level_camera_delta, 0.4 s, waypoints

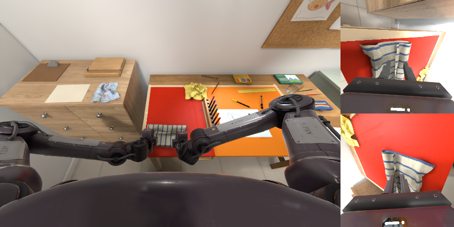R 41 612 252, -14 75 65, 0 66 -75, 16. L -96 613 264, 14 75 65, -1 -66 76, 34. Base. Head 0 56. Camera 1409, 0 83 56, 100 0 0

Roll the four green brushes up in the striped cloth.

R496489471449500500518 L488489467450500500500 E499500
